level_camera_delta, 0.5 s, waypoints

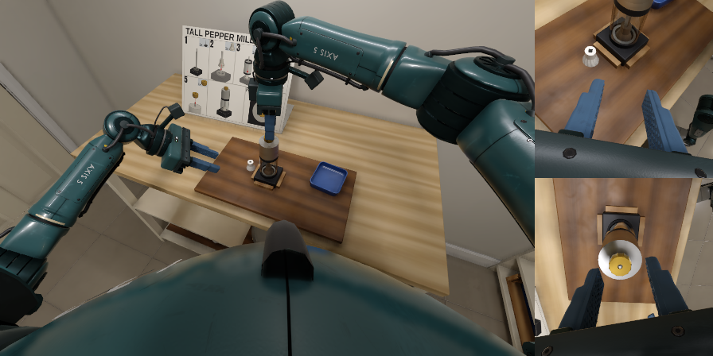R 8 349 423, 0 100 -2, -10 -2 -100, 44. L -139 434 392, 75 64 15, 20 0 -98, 40. Base. Head 4 52. Camera 563, 0 79 61, 100 0 0

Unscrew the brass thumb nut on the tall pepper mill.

R495531505500500500493 L500500500 B500500500
